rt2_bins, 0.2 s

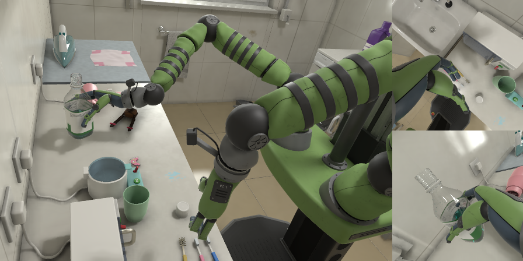R 828 -277 127, 81 44 -40, 50 -87 5, 80, tips 15 0 147, 23 95 145, 6 95 145. L 588 195 200, -13 -61 -78, -34 -71 62, 73, tips 15 3 145, 23 -85 144, 6 -85 143. Camera 822 614 704, -35 -75 -56, -94 32 15

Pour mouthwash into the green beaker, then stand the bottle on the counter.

0 129 127 120 128 128 128 115 128 128 128 128 128 128 128 128 128 128 128 128 128 128 128 98 128 128 128 128 128 128 128 128 128
